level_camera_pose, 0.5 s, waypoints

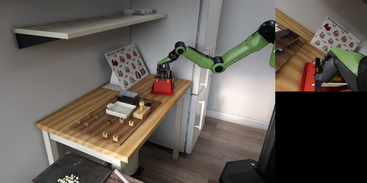R 172 503 1391, 0 100 0, -84 0 55, 19, tips 14 23 124, 15 70 126, 7 44 74, -10 40 66. Base. Camera 1467, 0 41 91, 100 0 0
R543626598500600500416500555019t500500500i500500500m500500500r500500500 B500500500

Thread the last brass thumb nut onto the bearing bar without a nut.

R538619592500600500411500546019
